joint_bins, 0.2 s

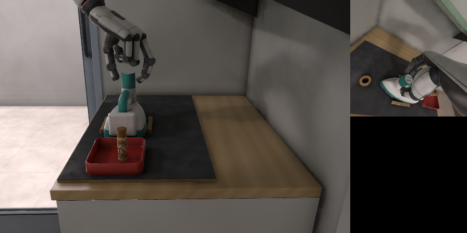R joints -7 28 91 -61 67 77, 709 -39 952, 0 0 -100, 43 -90 0, 55, tips 21 28 177, 34 105 178, 9 105 178, -14 57 93, -30 55 84. Torso joints 493. Base. Camera 84 -648 1157, 76 54 -36, 58 -81 1

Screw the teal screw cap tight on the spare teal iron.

140 111 154 149 63 86 103 128 128 128 128 128 128 128 128 128 128 128 128 128 128 128 128 128 128 128
